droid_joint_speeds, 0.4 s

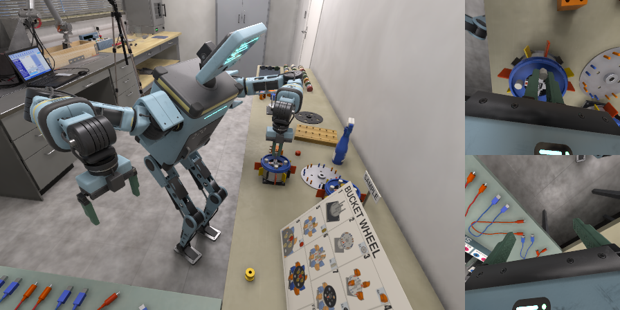R joints 75 125 -37 110 117 -93 -3, 274 -577 240, 0 0 -100, 0 100 0, 110. L joints 134 28 -98 110 100 -84 18, 451 83 111, 1 0 -100, 90 44 1, 14. Torso joints 357. Base. Camera 753 -788 708, -43 70 -57, 84 54 3

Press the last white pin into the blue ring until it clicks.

[0.00, 0.00, 0.00, 0.00, 0.00, 0.00, 0.00, 0.00, -0.02, 0.00, -0.01, 0.00, -0.02, 0.01, 0.00, 1.00, 0.000, 0.000, 0.000, 0.000]
